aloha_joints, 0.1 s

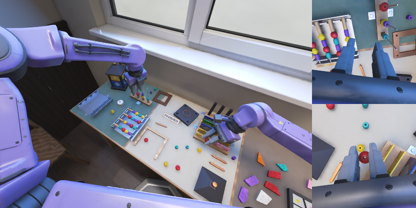R joints 52 79 120 129 81 87 -86, 357 -193 100, -14 48 -87, 96 26 -1, 21. L joints 135 19 36 92 -31 -74 -69, 554 164 174, 10 10 -99, 72 -69 0, 33. Torso joints 676. Base. Head 7 52. Camera 124 9 625, 61 8 -79, 12 -99 0
[2.355, 0.336, 0.636, 1.601, -0.544, -1.294, -1.209, 0.35, 0.903, 1.372, 2.103, 2.255, 1.407, 1.523, -1.500, 0.22, 0.676, 0.000, 0.000, 0.000, 0.123, 0.908]

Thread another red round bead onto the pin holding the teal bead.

[2.416, 0.323, 0.656, 1.807, -0.578, -1.195, -1.119, 0.35, 0.964, 1.100, 2.120, 2.132, 1.255, 1.628, -1.361, 0.00, 0.676, 0.000, 0.000, 0.000, 0.125, 0.908]
